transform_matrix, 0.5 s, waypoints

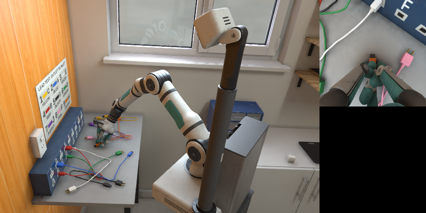R 694 46 20, 14 58 -81, 42 -77 -48, 18, tips 0 24 108, -22 9 81, 12 15 147, 4 -8 128, -20 -7 147. Base. Camera -285 824 944, 51 -71 -48, -80 -60 5
matrix: 0.898 0.416 0.143 0.694 0.266 -0.773 0.576 0.046 0.350 -0.479 -0.805 0.020; gripper: 0.018; thumb: 0.000 0.024 0.108; index: -0.022 0.009 0.081; middle: 0.012 0.015 0.147; ring: 0.004 -0.008 0.128; little: -0.020 -0.007 0.147
base: 0.000 0.000 0.000

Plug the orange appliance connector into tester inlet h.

matrix: 0.903 0.403 0.147 0.694 0.254 -0.779 0.574 0.046 0.345 -0.481 -0.806 0.018; gripper: 0.033; thumb: 0.000 0.028 0.100; index: -0.020 0.007 0.094; middle: 0.010 0.030 0.148; ring: 0.009 -0.011 0.122; little: -0.020 -0.006 0.147
